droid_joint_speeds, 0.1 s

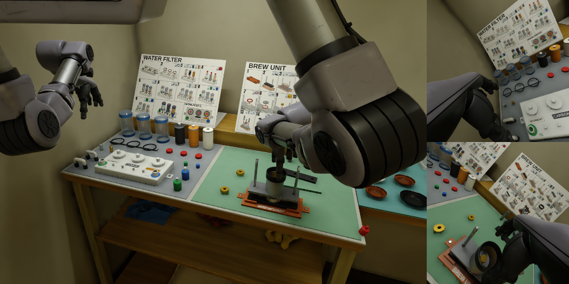R joints -41 25 114 2 -37 29, 262 -382 133, 0 0 -100, 99 -13 0, 76, tips 15 1 125, 25 92 125, 5 92 125, -11 40 66, -27 38 59. L joints -5 -12 117 -9 -74 -5, 436 225 236, 0 0 -100, -100 0 0, 96, tips 15 12 123, 26 -105 124, 5 -106 125, -16 -106 122, -40 -102 103. Torso joints 720. Base. Camera -415 -207 569, 88 2 -47, 3 -100 1

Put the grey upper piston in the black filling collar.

[0.27, 0.57, -0.11, 0.42, -0.12, 0.20, 0.32, 0.000, 0.036, 0.000, -0.005, -0.036, 0.000, 0.000, -0.032, 0.000, 0.000, 0.000, 0.000, 0.000, 0.000, 0.000, 0.00, 0.00, 0.00, 0.00, 0.00, 0.00, 0.00, 0.000, 0.000, 0.000, 0.000, 0.000, 0.000, 0.000, 0.000, 0.000, 0.000, 0.000, 0.000, 0.000, 0.000, 0.000, 0.000, 0.000, 0.000, 0.00]
